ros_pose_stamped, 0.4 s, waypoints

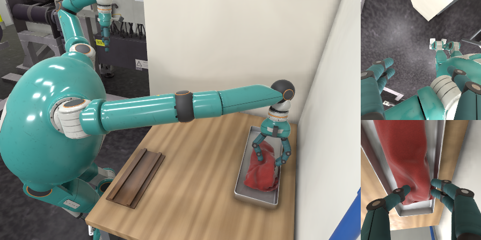R 671 -411 940, -9 -23 -97, 81 -58 7, 40, tips 0 -29 145, 12 28 147, -12 28 147. L 197 327 1101, -10 -1 -99, -1 -100 1, 106, tips 0 62 145, 12 -61 146, -12 -61 146. Base. Camera 209 -950 1583, 21 77 -60, 97 -26 1
right_pose: {position: {x: 0.6710, y: -0.4109, z: 0.9396}, orientation: {x: 0.883, y: 0.452, z: -0.092, w: 0.085}}
right_gripper: {position: 0.0402}
right_thumb: {thumb_x: 0.0000, thumb_y: -0.0294, thumb_z: 0.1452}
right_index: {index_x: 0.0115, index_y: 0.0281, index_z: 0.1466}
right_middle: {middle_x: -0.0115, middle_y: 0.0278, middle_z: 0.1465}
left_pose: {position: {x: 0.1970, y: 0.3274, z: 1.1014}, orientation: {x: 0.999, y: -0.004, z: -0.050, w: 0.004}}
left_gripper: {position: 0.1065}
left_thumb: {thumb_x: 0.0000, thumb_y: 0.0622, thumb_z: 0.1453}
left_index: {index_x: 0.0115, index_y: -0.0615, index_z: 0.1461}
left_middle: {middle_x: -0.0115, middle_y: -0.0613, middle_z: 0.1463}
base: {forward: 0.0000, left: 0.0000, turn_left: 0.000}

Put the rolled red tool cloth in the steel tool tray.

right_pose: {position: {x: 0.6559, y: -0.4001, z: 1.0002}, orientation: {x: 0.883, y: 0.452, z: -0.092, w: 0.085}}
right_gripper: {position: 0.0405}
right_thumb: {thumb_x: 0.0000, thumb_y: -0.0297, thumb_z: 0.1453}
right_index: {index_x: 0.0115, index_y: 0.0281, index_z: 0.1467}
right_middle: {middle_x: -0.0115, middle_y: 0.0280, middle_z: 0.1467}
left_pose: {position: {x: 0.1971, y: 0.3275, z: 1.1010}, orientation: {x: 0.999, y: -0.004, z: -0.050, w: 0.005}}
left_gripper: {position: 0.1069}
left_thumb: {thumb_x: 0.0000, thumb_y: 0.0629, thumb_z: 0.1451}
left_index: {index_x: 0.0115, index_y: -0.0609, index_z: 0.1465}
left_middle: {middle_x: -0.0115, middle_y: -0.0613, middle_z: 0.1462}
base: {forward: 0.0000, left: 0.0001, turn_left: 0.000}
